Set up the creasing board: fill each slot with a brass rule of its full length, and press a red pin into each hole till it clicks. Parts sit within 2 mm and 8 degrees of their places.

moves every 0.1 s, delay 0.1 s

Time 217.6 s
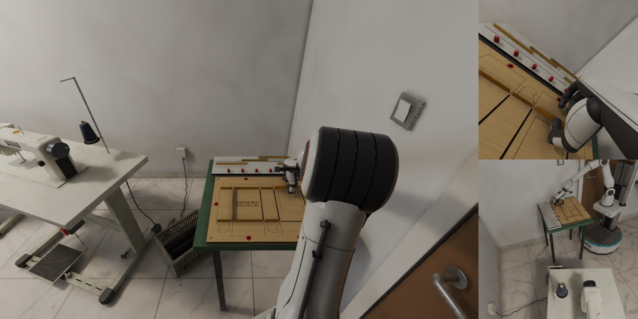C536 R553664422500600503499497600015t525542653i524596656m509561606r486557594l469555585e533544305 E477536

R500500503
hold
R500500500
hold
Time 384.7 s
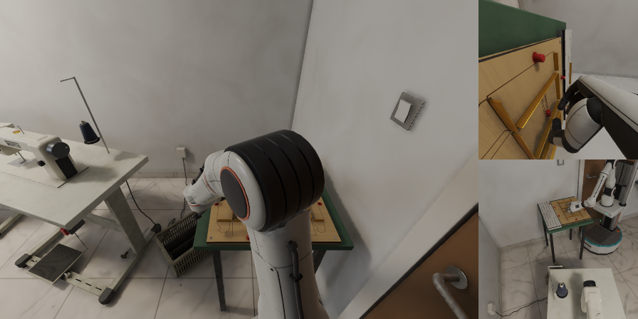C536 R511660394579561506493500600011t524544654i525590657m509562605r486557594l470556584e505543294 E477536

hold
hold
R500500499
R501502499
R501504499
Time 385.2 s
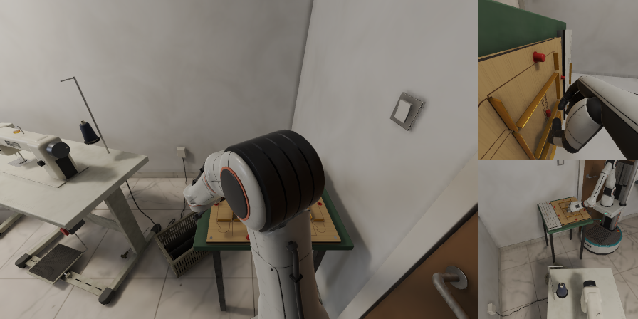C536 R512659397579561506492500600011t524544654i525590657m509562605r486557594l470556584e507542298 E477536

R502505500
R502505500
R501506499
R500505499
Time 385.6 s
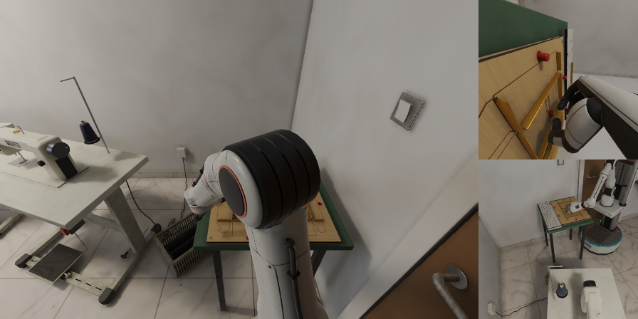C536 R513662397579561506492501600011t524544654i525590657m509562605r486557594l470556584e506543300 E477536

R500504499
R501503500
R501503500
R501503500
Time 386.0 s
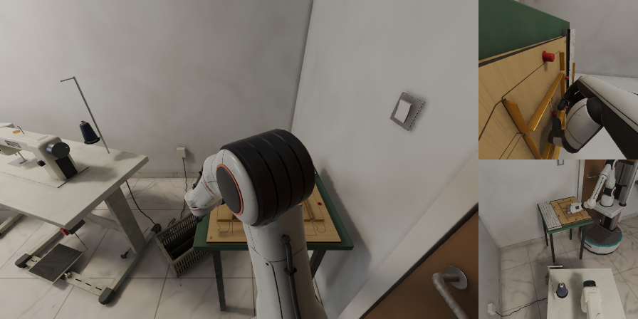C536 R513663397579561506492500600011t524544654i525590657m509562605r486557594l470556584e506543301 E477536

R500502499
R500502499
R500502499
R501502500
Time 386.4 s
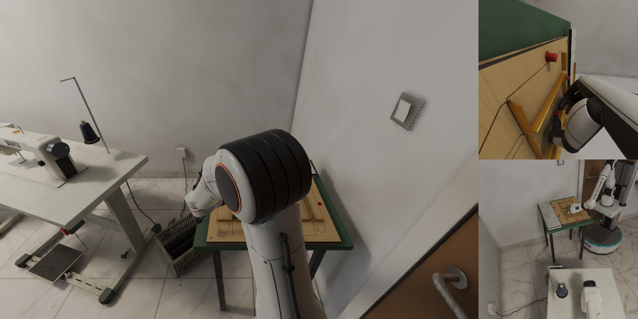C536 R513665397579561506492500600011t524544654i525590657m509562605r486557594l470556584e505544302 E477536

R501502500
R501499499
Rt501500501
hold
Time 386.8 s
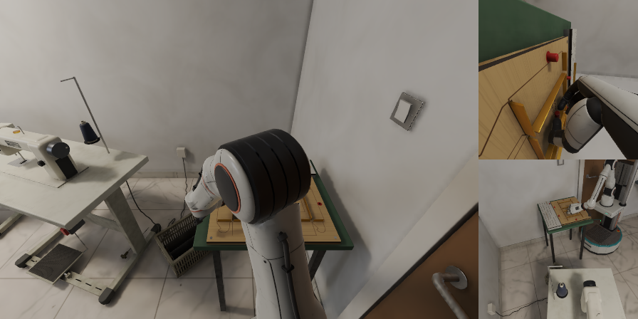C536 R513665397579561506492501600011t524544655i525590657m509562605r486557594l470556584e505544301 E477536

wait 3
R501500500t501504500i501496500
Ri501495500
Rt500504500i500495500
Rt500503500i500495500
Ri500495500
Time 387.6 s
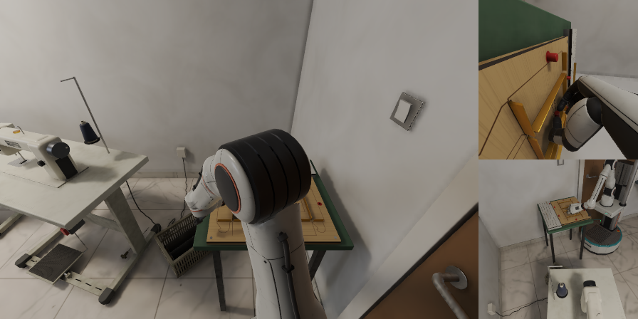C536 R513665397579561506492501600005t524547655i525586657m509562605r486557594l470556584e505544302 E477536

Rt501503500i501494500
Rt501503500i501494500
Rt500504500i501494500
Rt500500499i500498498
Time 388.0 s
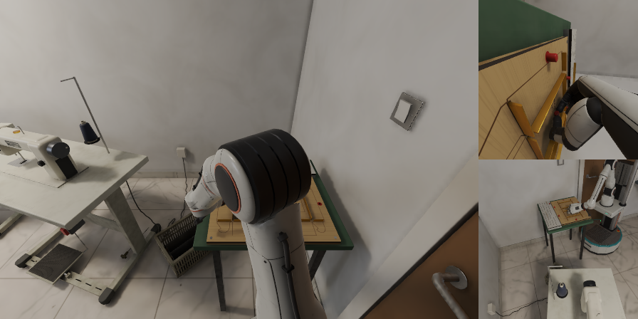C536 R513665397579561506492500600001t524550655i526581658m509562605r486557594l470556584e505544301 E477536

Rt500502498i500496497m500500497r500500497l500500498
Rt501503498i501496497m500499495r500500496l501500496
R501498499t501504498r500500496l501501496
R501495499m500500495r500500496l501501496
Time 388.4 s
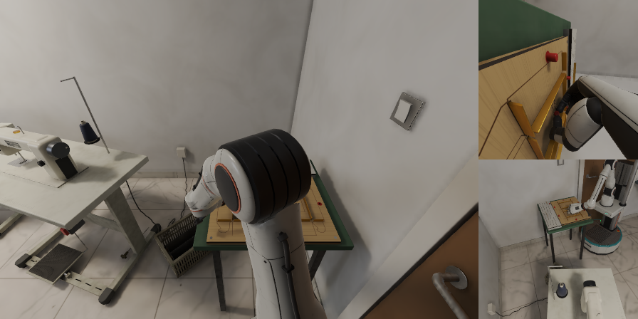C536 R513665397579561506492500600000t524550654i526580657m509562602r486557592l470556582e505544301 E477536

R500492499t500503499i500498499m500500495r500500496l501501497
R500491500t500502499r500501496l500501497
R501490500m500501498
R501489500r500502498
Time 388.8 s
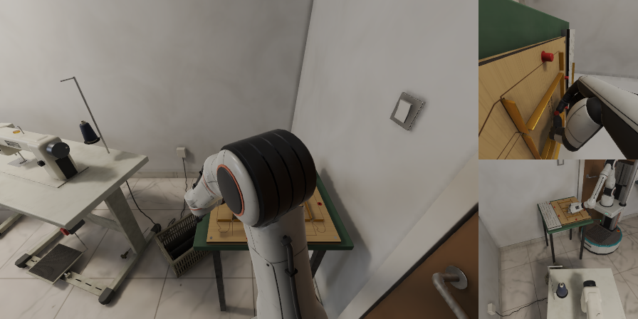C536 R513662397579561506492500600000t524550654i526580657m509562596r486557587l470557578e506543300 E477536

R500487499l500500501
R500484499
R501481499
R501482499
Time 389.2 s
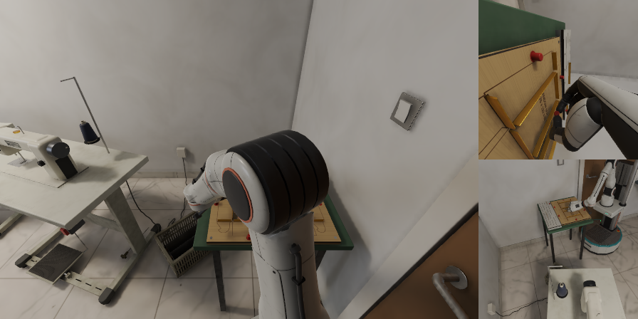C536 R513656397579561506492500600000t524550654i526580657m509563595r486559585l469558578e509541295 E477536

R501490500m500500501r500500501
R501497500
hold
hold
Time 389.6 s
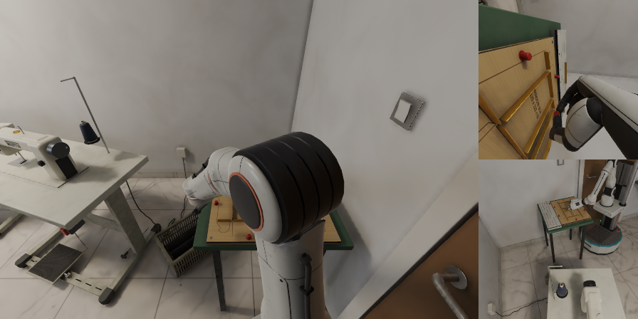C536 R513652397579561506492501600000t524550654i526580657m509563596r486559586l469558578e510541293 E477536

R500497499
R500495500
R500494500
R501494500
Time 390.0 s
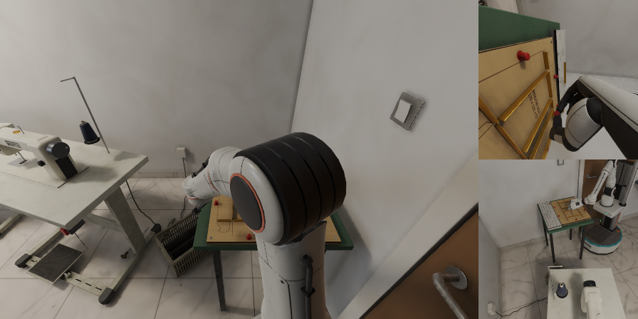C536 R513650397579561506492500600000t524550654i526580657m509563596r486559586l469558578e511540293 E477536

R501496501500500502500
R502497504500500505500
R504498510499500509500
R505498515499501513500
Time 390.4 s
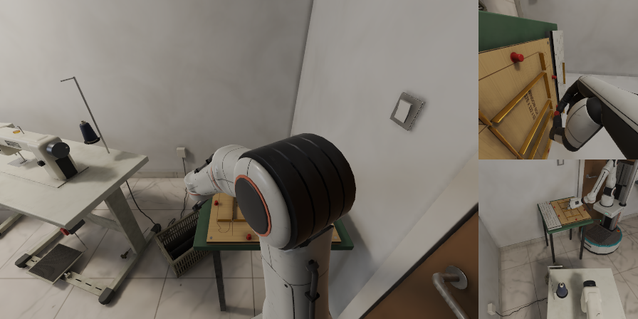C536 R511651395576565505493500600000t524550654i526580657m509563596r486559586l469558578e509541288 E477536

R505496518500501516500
R505496519500500517500
R506496520500500518500t501503499
R506496519500501518500m500500499r499500499l501500499
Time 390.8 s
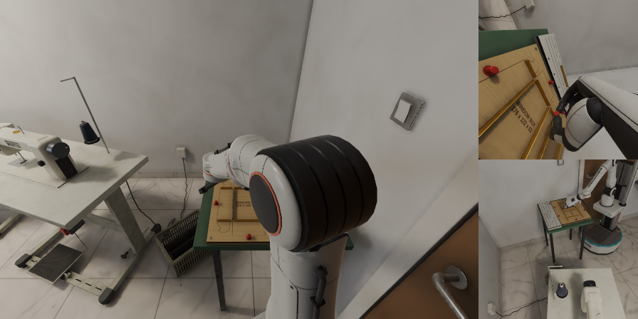C536 R514650408555583503493501600000t524550654i526580657m509563596r486559586l469558578e517539290 E477536

R506496520500501519500t501504499i501497499r499501498l501500498
R506497520500500519500m500500497r500501497
R506497519501500518500r500501497l500501498
R506497519501501518500m500501497l500501498
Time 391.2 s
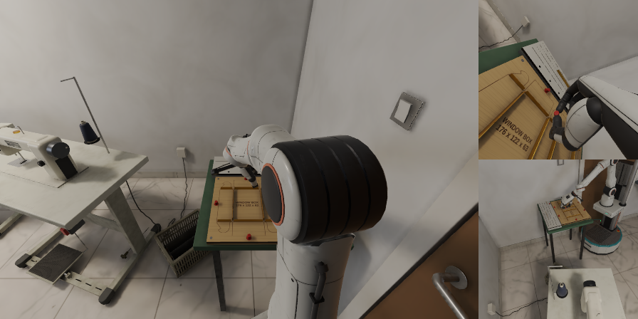C536 R515649417530595501494500600000t525550655i526580657m510563593r486559583l469558576e519539292 E477536

R506498518500501516500
R506499517500501515500
R505499515500500515500
R506499516500500515500
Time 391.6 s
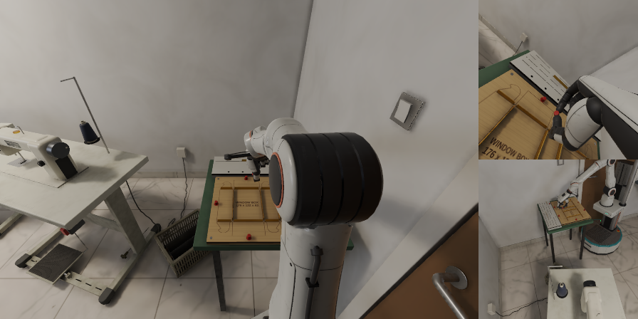C536 R516649424507600500495501600000t525550655i526580657m509564592r486560582l469559574e522541297 E477536

R506499516500501515500
R505500517500501517500
R505501518500501518500
R506501519500501518500
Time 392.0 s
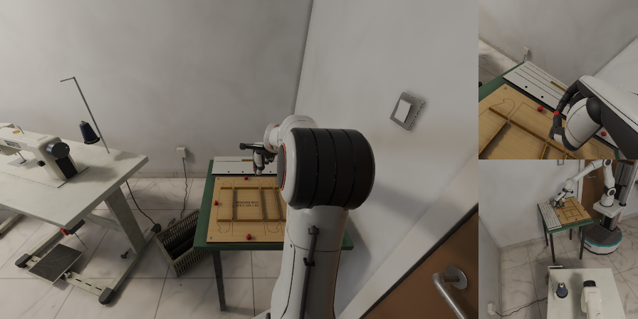C536 R517649433483599499497501600000t525550655i526580657m509564592r486560582l469559574e526544306 E477536

R505501519500501518500
R505501519500501519500
R505502519500501519500
R504505518500501517500
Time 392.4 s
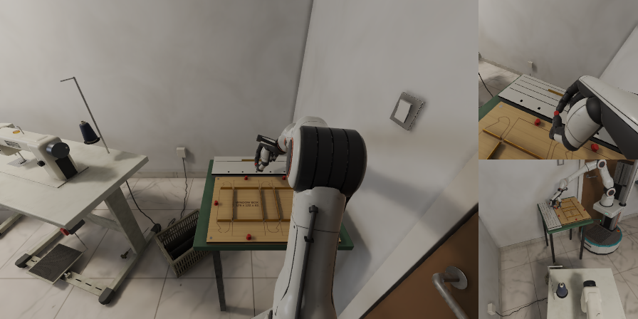C536 R518650440461592498498501600000t525550655i526580657m509564592r486560582l469559574e530548314 E477536

R503510515500501516500
R502514510500501512500
R500516505500500507500
R499516501500500503500
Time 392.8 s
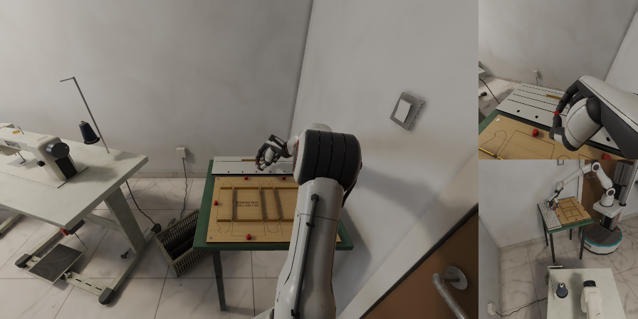C536 R518655447443582498498501600000t525550655i526580657m509564592r486560582l469559574e536556326 E477536

R499514500
R499509499
R499505498i500497499m500499501
R499502498t501503499m500499502r500500501l501499501
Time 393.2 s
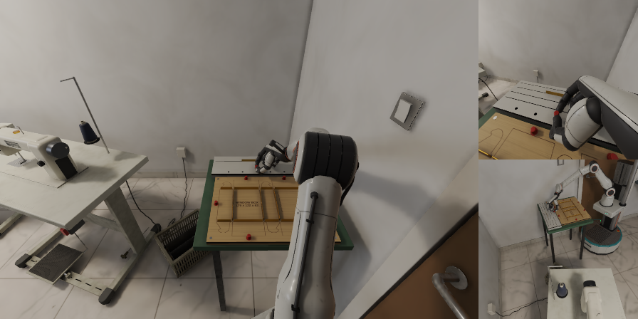C536 R518659447442582498498501600000t525550655i526580657m509564592r486560582l469559574e537558328 E477536

R500500499i500498499m500499503r500499502l501499502
Rm500500503r500499503
Rl501499502
hold
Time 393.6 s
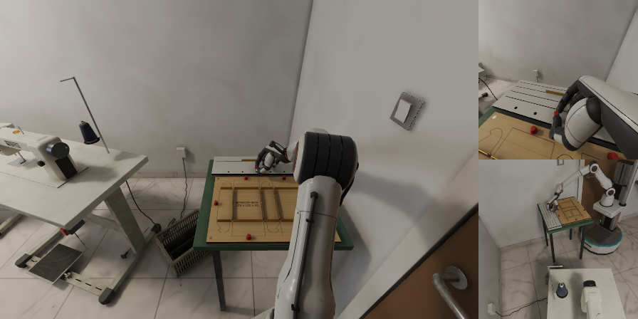C536 R518660447442582498498501600000t525550655i526580657m510563595r486559585l469557577e537558328 E477536

hold
R499498498
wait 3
R500500499
R500502498
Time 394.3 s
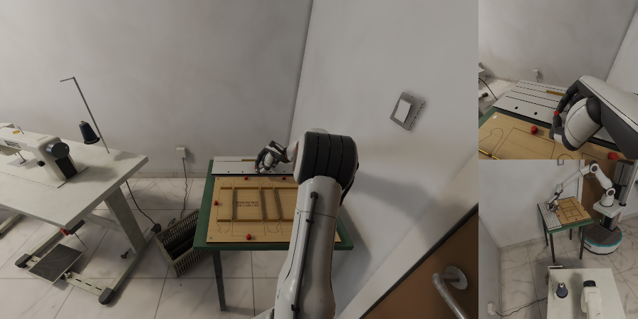C536 R518660447443582498498501600000t525550655i526580657m510563595r486559585l470557577e537558328 E477536

R501504498
R501504499
R500503499
R499503499
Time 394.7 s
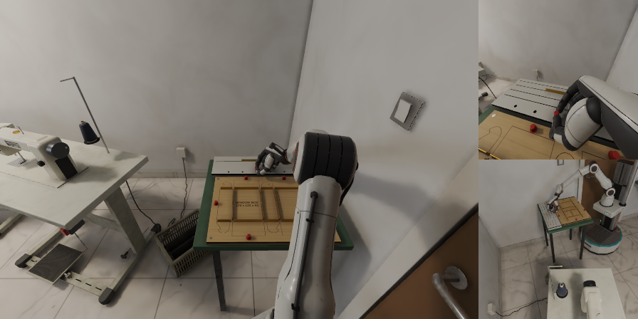C536 R518662447443582498498501600000t525550655i526580657m510563595r486559585l470557577e537558328 E477536

R500503499
R500503499
R500498499
hold
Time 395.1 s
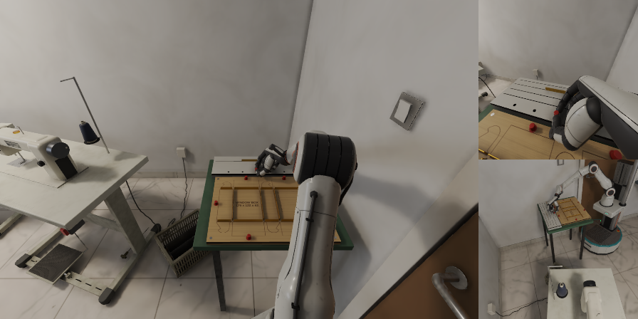C536 R518663447442582498498501600000t525551655i526580657m510563595r486559585l470557577e537559329 E477536

hold
hold
R499499499
hold
R500498499
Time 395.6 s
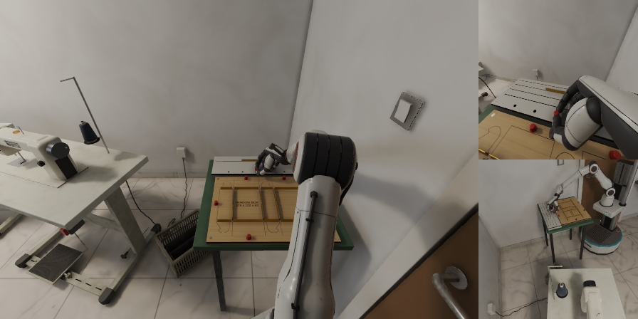C536 R518662447443582498498501600000t525551655i526580657m510563595r486559585l470557577e537559329 E477536

R501497499
R501497500
R501498500t499502498m499500501
R501500500
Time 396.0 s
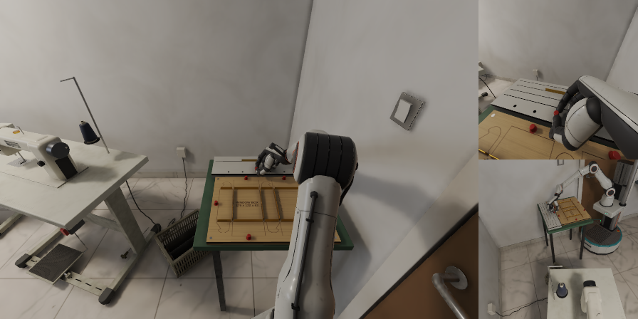C536 R518662447443582498498501600000t525551655i526580657m510563596r486559585l470557577e537559329 E477536

R500501499
R500502499
R500502499
R500503499
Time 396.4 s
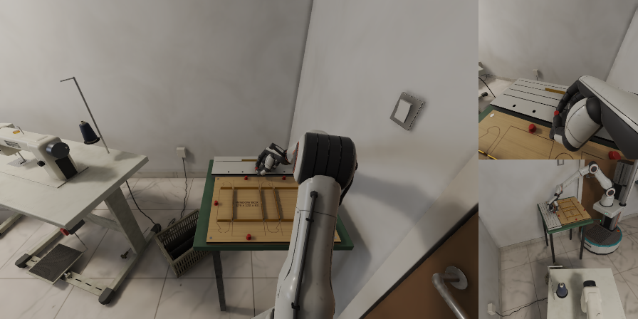C536 R518663447443582498498501600000t524550654i526580657m509562596r486559585l470557577e538559329 E477536

R500503499
R500502499
hold
hold
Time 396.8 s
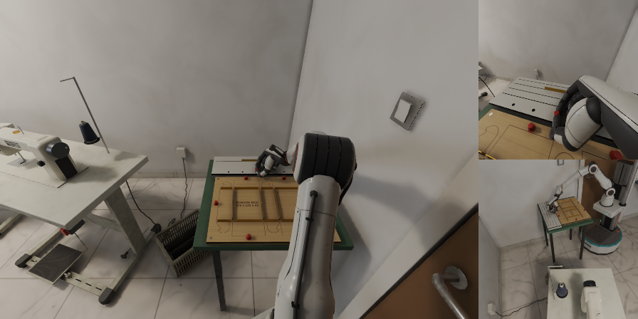C536 R518664447442582498498501600000t524550654i526580657m509562596r486559585l470557577e538560330 E477536

Rt500502500i500498500
Rt500501500i500499500
Rt500499500i500501500
Rt500498500i500502500
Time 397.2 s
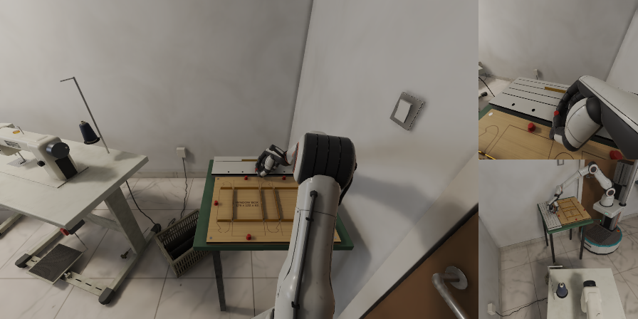C536 R519664447443582498498501600000t524550654i526580657m509562596r486559585l470557577e538560330 E477536

Rt500498500i500502500
Rt500497500i500503500
Rt500496500i499504500
Ri499504500
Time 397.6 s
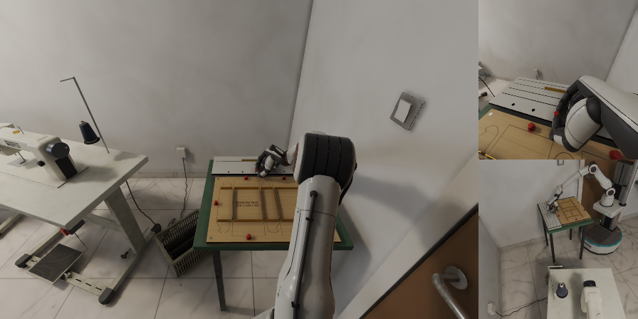C536 R519664447443582498498501600004t524547654i526583657m509563596r486559585l470557577e538560330 E477536

hold
hold
hold
R500495499
R501491499
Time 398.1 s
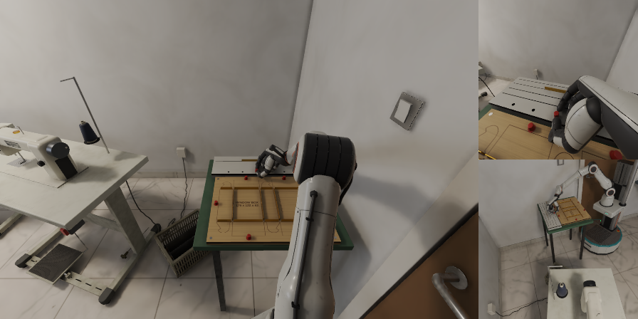C536 R519664447443582498498501600008t524545654i525586657m509563596r486559585l470557577e538559330 E477536

R502487499t500502500i500501500m500500502r500499502l500499502
R502485499m500500503r500498504
R501487498500501499500m500500503r500499506l500500504
R500491498499503497500m500500503r500501505l500501504
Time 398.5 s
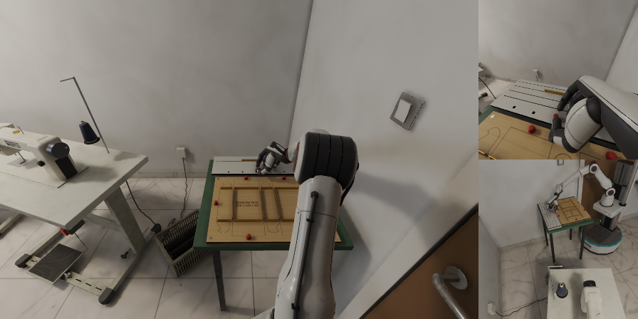C536 R519659447443582498499501600007t524546654i525587657m509562599r486557588l469556579e537557327 E477536

R498494498498505494500m500500503r500500503l501500502
R497494498498507491500t500500501m500500503r500500502l501500502
R497495497497510488500m500500503
R498496497497511487500m500500503r500500501l500499502
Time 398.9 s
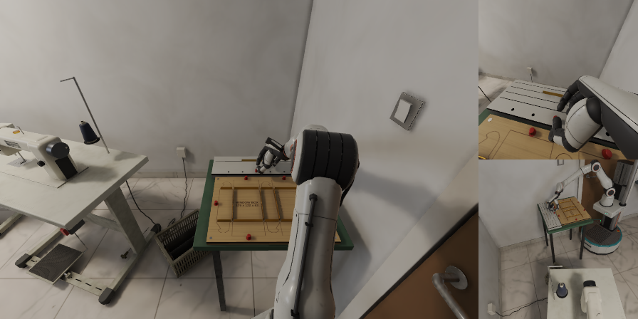C536 R519658447449586500506503600007t524547654i525587657m509562602r486557593l470556583e534554324 E477536

R498497498497510487500m500500503
R498498498497509488500
R497498499497508489500
R497498499498508489500
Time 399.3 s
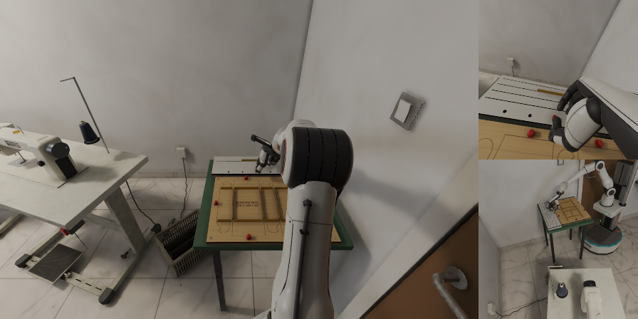C536 R520657447466594503523506597007t524547655i525587657m509562605r486557594l469555584e528550319 E477536

R498498499498508489500
R498499498497508490500
R498499499497508489500
R498499499497508489500
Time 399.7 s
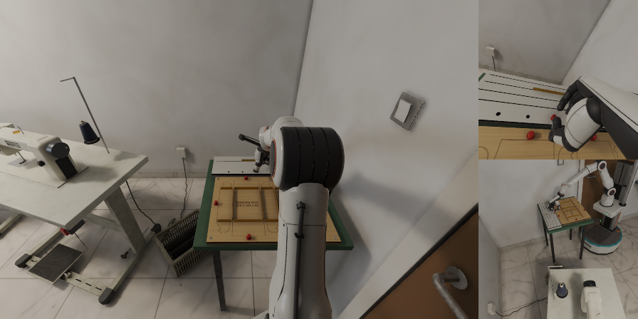C536 R519657446482598502537505593007t524547655i525587657m509562605r486557594l469555584e522549318 E477536

R498501499497508489500
R499502499498507490500
R499502500499505493500
R500500499499503496500
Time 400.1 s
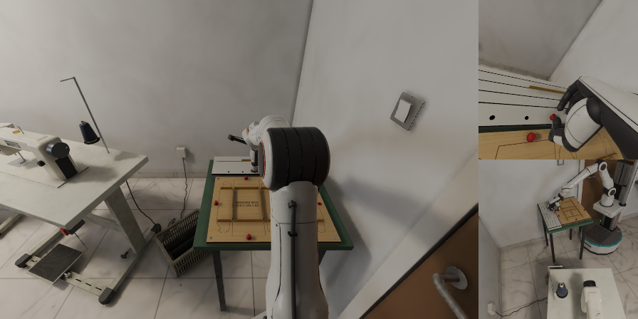C536 R519658446497600501547501588007t524547655i525587657m509562605r486557594l469555584e519551320 E477536

R500500499
hold
hold
hold
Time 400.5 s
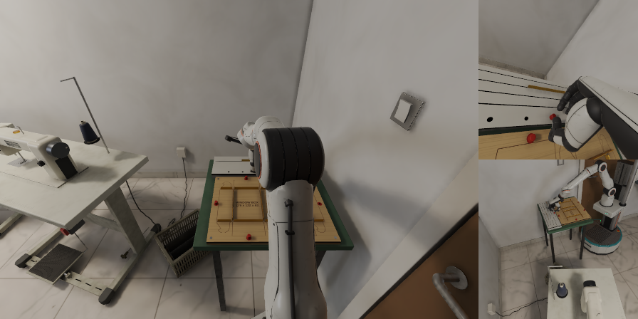C536 R519658446499600500549501587007t524547655i525587657m509562605r486557594l469555584e518551320 E477536

hold
hold
hold
R501500499
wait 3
R499504500
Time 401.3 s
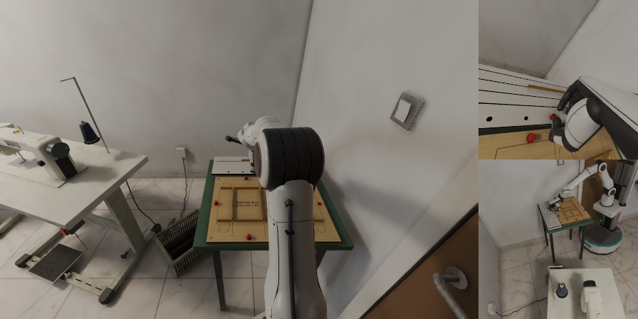C536 R520658446499600500549501587007t524547655i525587657m509562605r486557594l469555584e518551320 E477536

R499509500500500499500
R499511500
R500508499
R501506499
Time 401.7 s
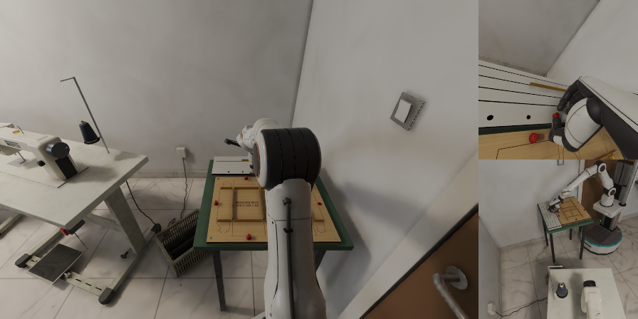C536 R519662447500600499549500587007t524547655i525587657m509562605r486557594l469555584e518552322 E477536

R501504499
hold
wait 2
Rt500505500i500495500
hold
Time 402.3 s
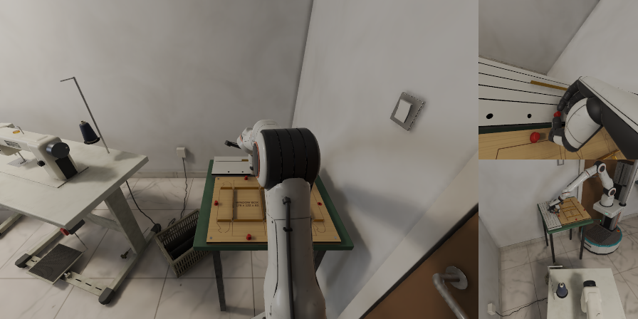C536 R519664446500600500549500587006t524547655i525587657m509562605r486557594l469555584e518553323 E477536

Ri500494500
Rt500503500i501494500
Rt500503498i501495497
Rt502512493i503488492m500500496r500501496l501501497
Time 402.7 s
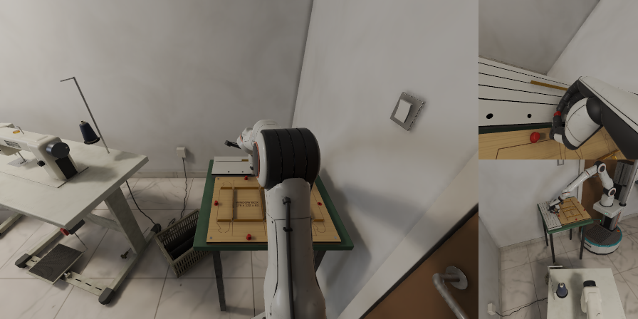C536 R519664446500600500549500587000t524551655i525582658m509562605r486557594l469555584e518553323 E477536

Rt503520488i504481487r500500496l501501496
Rt503521488i504480488m500500495r500500496
Rt503521489i504479488m500500495r500500496l501501496
Rr500500496
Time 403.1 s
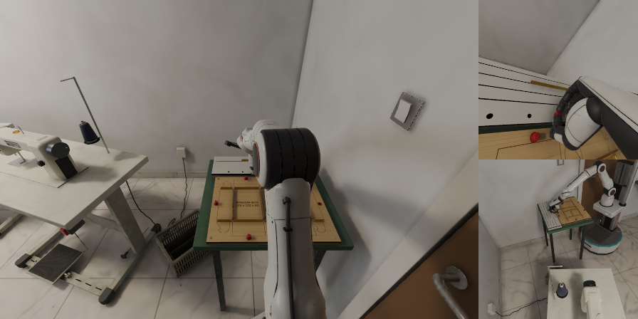C536 R519664446500600500549500587000t524552654i526581656m509562600r486557589l470556581e518553323 E477536

R500497499m500500496r500501496l501501497
R500493499m500500496r499501496l500501497
R500487499
R500482499m500500496r499501496l500501497
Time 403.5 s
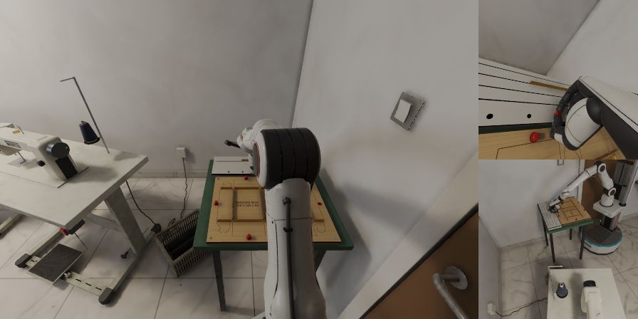C536 R519662446500600500549500587000t524552654i526581656m509562594r486558584l470558576e518552322 E477536

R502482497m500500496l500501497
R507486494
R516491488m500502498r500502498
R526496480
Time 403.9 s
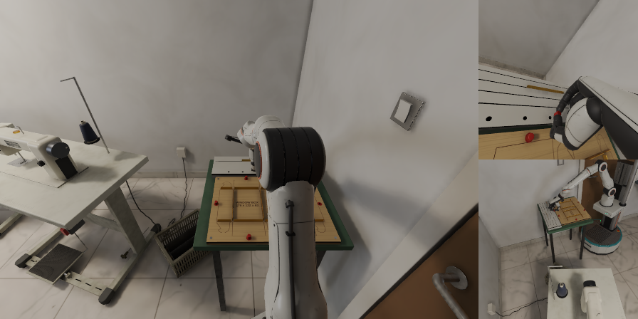C536 R521656445500600500549500587000t524552654i526581656m509562590r486559581l469559573e518550319 E477536

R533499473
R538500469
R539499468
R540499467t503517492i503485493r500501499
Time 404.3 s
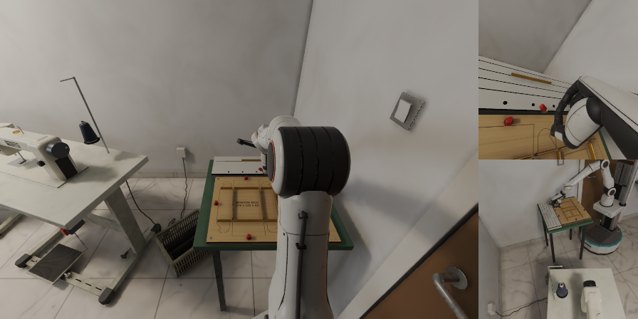C536 R534655435500600500549500587000t525558651i527573652m509564589r486560580l469559573e523545310 E477536

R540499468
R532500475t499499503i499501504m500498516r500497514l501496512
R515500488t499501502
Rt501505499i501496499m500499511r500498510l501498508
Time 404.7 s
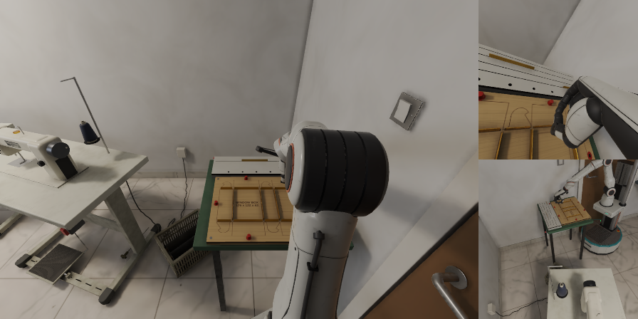C536 R551655422499600500549500587000t525558653i527573655m509563593r486559583l469557575e527542300 E477536

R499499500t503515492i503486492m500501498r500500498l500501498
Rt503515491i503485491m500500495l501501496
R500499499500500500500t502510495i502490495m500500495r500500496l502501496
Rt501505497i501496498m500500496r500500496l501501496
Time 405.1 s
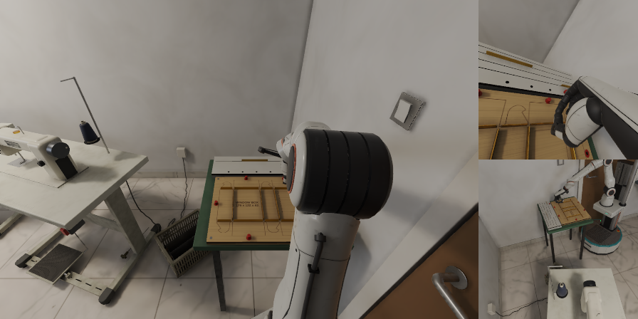C536 R552655422500600500549500587000t524558654i527573656m509562601r486557590l470556581e527541300 E477536

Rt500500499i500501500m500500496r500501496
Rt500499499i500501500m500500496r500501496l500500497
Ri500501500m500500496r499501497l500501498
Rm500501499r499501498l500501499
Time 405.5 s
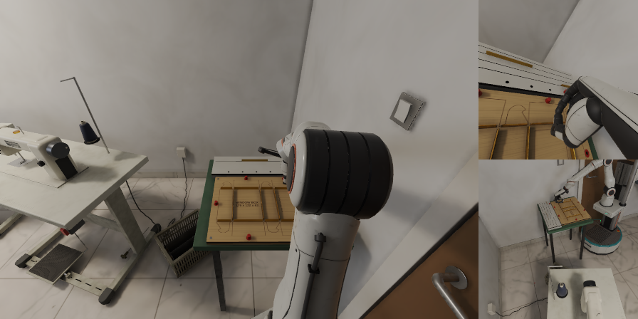C536 R552655422500600500549500587000t524556654i527575656m510562595r486558584l470557576e527541300 E477536

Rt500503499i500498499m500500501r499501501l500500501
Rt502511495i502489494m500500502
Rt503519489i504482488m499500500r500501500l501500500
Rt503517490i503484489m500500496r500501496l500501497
